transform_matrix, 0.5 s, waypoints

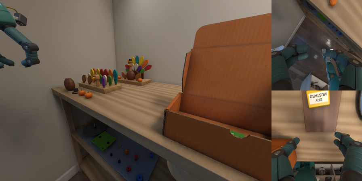R 338 -491 1022, 4 -2 -100, -54 -84 -1, 96, tips 0 -57 145, 12 56 147, -12 56 147. L 454 319 1068, 18 0 -98, 0 -100 0, 42, tips 0 30 129, 12 -29 130, -12 -29 130. Base. Head 0 17. Camera 201 0 1079, 96 0 -30, 0 -100 0
right matrix: 0.841 -0.540 0.044 0.338 -0.540 -0.842 -0.020 -0.491 0.048 -0.006 -0.999 1.022; gripper: 0.096; thumb: 0.000 -0.057 0.145; index: 0.012 0.056 0.147; middle: -0.012 0.056 0.147
left matrix: 0.984 -0.004 0.178 0.454 -0.005 -1.000 0.002 0.319 0.178 -0.003 -0.984 1.068; gripper: 0.042; thumb: 0.000 0.030 0.129; index: 0.012 -0.029 0.130; middle: -0.012 -0.029 0.130
base: 0.000 0.000 0.000
head: -0.002 0.300

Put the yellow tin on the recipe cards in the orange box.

right matrix: 0.885 -0.457 0.087 0.419 -0.456 -0.889 -0.037 -0.554 0.094 -0.007 -0.996 1.028; gripper: 0.095; index: 0.012 0.056 0.146; middle: -0.012 0.056 0.146
left matrix: 0.984 -0.004 0.177 0.454 -0.005 -1.000 0.002 0.319 0.177 -0.003 -0.984 1.067; gripper: 0.043; index: 0.012 -0.030 0.130; middle: -0.012 -0.030 0.130
head: 0.001 0.301
